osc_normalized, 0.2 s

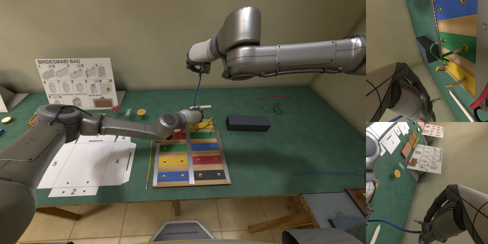R 636 -92 350, 56 -22 -80, 37 93 0, 0, tips 19 45 123, 20 61 124, 7 48 68, -11 47 61. L 657 -84 112, 91 -13 -38, 14 99 1, 0, tips 18 -44 123, 19 -60 124, 7 -47 71, -11 -45 63. Base. Head -2 49. Camera 135 -3 629, 66 -3 -75, -4 -100 0

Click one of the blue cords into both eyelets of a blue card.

[0.001, -0.142, -0.180, -0.032, -0.088, 0.040, 1.00, 0.000, 0.000, 0.000, 0.000, 0.000, 0.000, 0.000, 0.000, 0.000, 0.000, 0.000, 0.000, 0.000, 0.000, 0.000, 0.000, 0.000, 0.000, 0.99, 0.000, 0.000, 0.000, 0.000, 0.000, 0.000, 0.000, 0.000, 0.000, 0.000, 0.000, 0.000, 0.000, 0.000, 0.000, 0.000, 0.000]
